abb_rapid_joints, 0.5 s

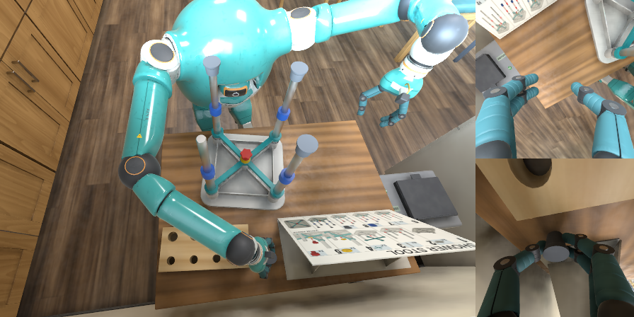R joints 105 52 -75 67 99 -57 -117, 694 -116 36, 21 38 -90, -88 48 -1, 21, tips 0 -19 144, 12 19 146, -12 19 146. L joints 131 99 -74 114 -66 94 -93, 458 299 282, 10 -12 -99, -76 -65 0, 51, tips 0 34 145, 12 -33 147, -12 -33 146. Torso joints 314. Base. Camera 669 -243 787, -40 20 -89, 38 92 4
T_ROB_R: MoveAbsJ [105.4,52.0,-75.2,66.9,98.8,-57.5,-116.9], vmax, fine, tool0;
T_ROB_R: g_MoveTo 20.9;
T_ROB_R: Set_thumb [0.0,-19.2,144.4];
T_ROB_R: Set_index [11.5,18.6,146.1];
T_ROB_R: Set_middle [-11.5,18.9,145.8];
T_ROB_L: MoveAbsJ [130.9,99.4,-73.5,113.9,-65.9,94.1,-92.6], vmax, fine, tool0;
T_ROB_L: g_MoveTo 50.6;
T_ROB_L: Set_thumb [0.0,34.4,145.3];
T_ROB_L: Set_index [11.5,-33.4,146.7];
T_ROB_L: Set_middle [-11.5,-33.3,146.1];
Set_torso [313.6];
Set_base [0.0,0.0,0.0];

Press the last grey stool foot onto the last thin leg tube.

T_ROB_R: MoveAbsJ [113.5,62.4,-73.5,80.4,101.4,-66.1,-109.2], vmax, fine, tool0;
T_ROB_R: g_MoveTo 5.9;
T_ROB_R: Set_thumb [0.0,-0.4,136.4];
T_ROB_R: Set_index [11.5,3.5,140.5];
T_ROB_R: Set_middle [-11.5,5.4,140.8];
T_ROB_L: MoveAbsJ [131.0,99.4,-73.5,113.8,-65.8,94.1,-92.6], vmax, fine, tool0;
T_ROB_L: g_MoveTo 50.8;
T_ROB_L: Set_thumb [0.0,34.4,145.2];
T_ROB_L: Set_index [11.5,-34.3,146.2];
T_ROB_L: Set_middle [-11.5,-33.1,146.1];
Set_base [-0.1,0.0,0.0];
